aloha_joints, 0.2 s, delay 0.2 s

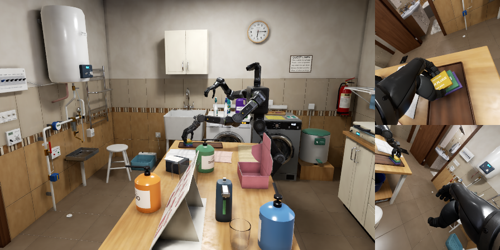R joints 66 58 -34 120 78 -77 18, 450 -201 1212, 21 15 -97, 79 55 26, 64, tips 15 7 124, 21 87 125, 4 86 125, -12 88 121, -27 89 109. L joints 48 35 -22 55 34 -59 21, 642 440 918, 6 -11 -99, -93 -37 -1, 43, tips 15 -17 125, 21 -75 125, 4 -74 125, -12 -73 122, -28 -71 109. Torso joints 374. Base. Camera 474 2521 1537, 8 -97 -23, -100 -8 -1
[0.837, 0.603, -0.381, 0.960, 0.589, -1.038, 0.362, 0.45, 0.015, -0.017, 0.125, 0.021, -0.075, 0.125, 0.004, -0.074, 0.125, -0.012, -0.073, 0.122, -0.028, -0.071, 0.109, 1.145, 1.005, -0.593, 2.087, 1.359, -1.352, 0.320, 0.67, 0.015, 0.007, 0.124, 0.021, 0.087, 0.125, 0.004, 0.086, 0.125, -0.012, 0.088, 0.121, -0.027, 0.089, 0.109, 0.374, 0.000, 0.000, 0.000]

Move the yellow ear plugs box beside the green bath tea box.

[0.831, 0.601, -0.380, 0.958, 0.587, -1.028, 0.362, 0.45, 0.015, -0.016, 0.124, 0.021, -0.076, 0.125, 0.004, -0.075, 0.125, -0.012, -0.074, 0.122, -0.028, -0.072, 0.109, 1.145, 1.003, -0.594, 2.085, 1.359, -1.352, 0.319, 0.67, 0.015, 0.007, 0.124, 0.021, 0.087, 0.125, 0.004, 0.086, 0.125, -0.012, 0.087, 0.121, -0.028, 0.089, 0.109, 0.374, 0.000, 0.000, 0.000]
